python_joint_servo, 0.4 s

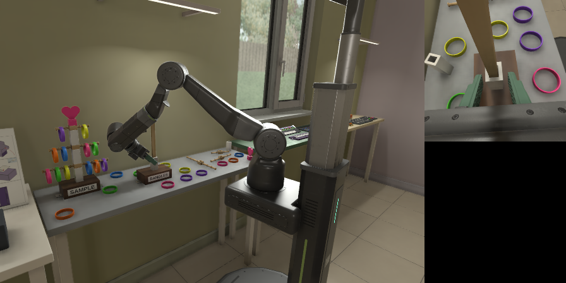R joints -36 65 66 -31 85 147, 585 167 94, -10 -70 -71, -99 15 -1, 40. Torso joints 451. Base. Camera -394 854 522, 63 -73 -27, -75 -66 3
arm.servo_j([-0.621, 1.128, 1.149, -0.537, 1.478, 2.566])
arm.gripper.move(0.040)
torso.move(0.451)
base.move(0.000, 0.000, 0.000)

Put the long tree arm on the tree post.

arm.servo_j([-0.669, 0.967, 1.290, -0.421, 1.366, 2.685])
arm.gripper.move(0.041)
